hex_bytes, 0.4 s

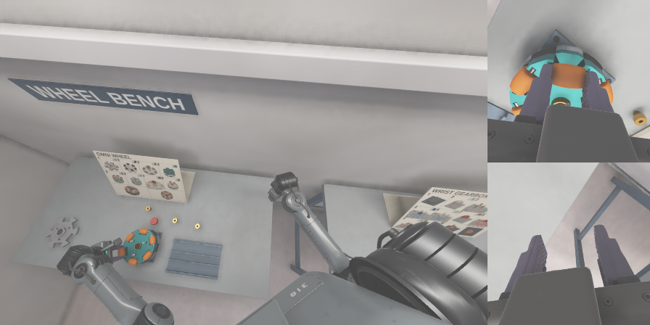R 162 809 194, 0 100 0, 81 0 58, 56. L -573 849 -65, 0 100 0, -39 0 92, 37. Base. Camera 1809, 0 91 42, 100 0 0

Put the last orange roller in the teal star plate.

80080080080080080066D7FF80C92E8047FC7E0656800800800
